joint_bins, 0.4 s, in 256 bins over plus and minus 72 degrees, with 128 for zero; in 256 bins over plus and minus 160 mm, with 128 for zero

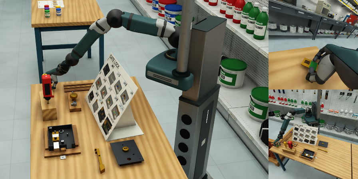R joints -27 71 71 -5 35, 692 355 9, 0 39 -92, 100 -1 0, 13, tips 16 27 107, 17 65 108, 6 45 65. Torso joints 695. Base. Camera -788 1656 1080, 49 -73 -48, -82 -57 3

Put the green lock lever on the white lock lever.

126 115 136 132 128 0 128 128 128 128 128 128 128 128 128 128 128 128 128
